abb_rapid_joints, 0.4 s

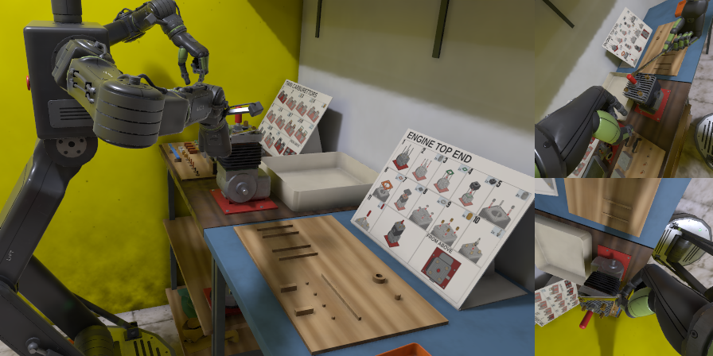R joints 58 85 -70 140 86 -39 167, 366 -154 245, 44 89 -12, -2 -13 -99, 0, tips 17 39 124, 18 48 124, 6 46 62, -11 43 55, -22 42 51. L joints 104 58 -76 137 89 -74 43, 349 120 342, 0 1 -100, -77 64 1, 10, tips 15 -29 124, 15 -65 126, 6 -44 74, -10 -40 66, -22 -39 60. Torso joints 466. Base. Camera 11 -1223 559, 38 86 -35, 92 -39 4
T_ROB_R: MoveAbsJ [58.5,84.6,-70.3,140.1,86.1,-39.2,167.1], vmax, fine, tool0;
T_ROB_R: g_MoveTo 0.0;
T_ROB_R: Set_thumb [17.2,38.5,123.9];
T_ROB_R: Set_index [17.7,48.0,123.8];
T_ROB_R: Set_middle [6.2,45.6,62.3];
T_ROB_R: Set_ring [-10.5,43.2,55.4];
T_ROB_R: Set_little [-22.3,41.6,51.0];
T_ROB_L: MoveAbsJ [103.5,58.5,-76.2,136.8,88.8,-74.2,42.7], vmax, fine, tool0;
T_ROB_L: g_MoveTo 9.9;
T_ROB_L: Set_thumb [15.1,-29.3,123.9];
T_ROB_L: Set_index [14.9,-64.8,125.9];
T_ROB_L: Set_middle [6.4,-43.6,74.2];
T_ROB_L: Set_ring [-10.0,-40.4,66.1];
T_ROB_L: Set_little [-21.7,-38.6,59.6];
Set_torso [466.0];
Set_base [0.0,0.0,0.0];

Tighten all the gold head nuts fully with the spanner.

T_ROB_R: MoveAbsJ [58.2,83.4,-70.5,140.9,85.8,-38.7,167.5], vmax, fine, tool0;
T_ROB_R: g_MoveTo 0.2;
T_ROB_R: Set_thumb [25.7,79.9,97.9];
T_ROB_R: Set_index [25.6,14.3,99.9];
T_ROB_R: Set_middle [6.2,45.2,62.0];
T_ROB_R: Set_ring [-10.2,43.5,55.1];
T_ROB_R: Set_little [-21.8,42.1,50.3];
T_ROB_L: MoveAbsJ [103.5,58.8,-76.2,136.9,88.9,-74.1,42.5], vmax, fine, tool0;
T_ROB_L: g_MoveTo 9.6;
T_ROB_L: Set_thumb [14.9,-29.1,123.9];
T_ROB_L: Set_index [14.6,-64.6,125.8];
T_ROB_L: Set_middle [6.3,-42.9,73.7];
T_ROB_L: Set_ring [-10.4,-39.7,65.5];
T_ROB_L: Set_little [-21.5,-38.6,59.6];
Set_base [-0.1,0.0,0.0];
